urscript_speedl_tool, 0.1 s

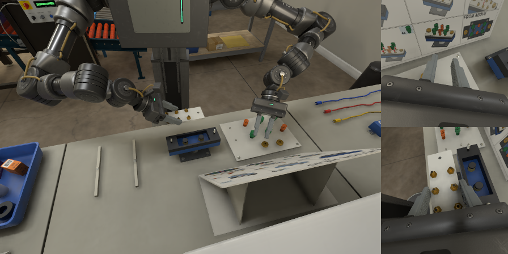R -52 479 462, 74 64 19, 25 0 -97, 59. L 255 514 400, -25 64 -73, -95 0 32, 28. Camera 1429, 0 76 64, 100 0 0

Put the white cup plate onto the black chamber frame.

speedl(in_tool([0.029, 0.075, 0.017, 0.00, 0.00, 0.00]), a=5) # right
rq_move(140) # right
speedl(in_tool([0.000, 0.000, 0.000, 0.00, 0.00, 0.00]), a=5) # left
rq_move(189) # left
